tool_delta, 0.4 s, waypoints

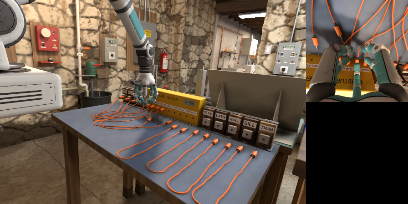R -25 230 931, 6 100 7, -1 -7 100, 44, tips 0 -30 147, 29 -9 147, 18 24 147, -18 25 147, -29 -9 147. Base. Camera 1074, 1 24 97, 100 -6 0

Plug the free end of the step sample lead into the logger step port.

R407416501508504555499t500499499i500500500m500501500r500500500l500500500 B500500500
